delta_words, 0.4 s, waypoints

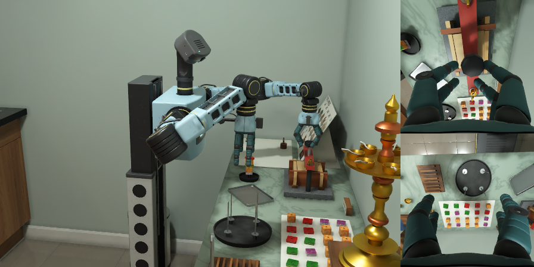R 140 481 1361, 0 100 0, 19 0 98, 112, tips 19 -66 131, 19 66 131, -19 66 131, -19 -66 131. L 439 577 1783, 1 100 1, 96 0 -28, 41, tips 19 35 132, 19 -23 131, -19 -23 131, -19 21 131. Base. Camera 776, 0 29 96, 100 0 0

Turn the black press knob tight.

R left 3 near 3 tipaway 0 L left 9 down 1 near 30 tipaway 0 close 17t498483498i500500500m500500500r500503501 B500500500
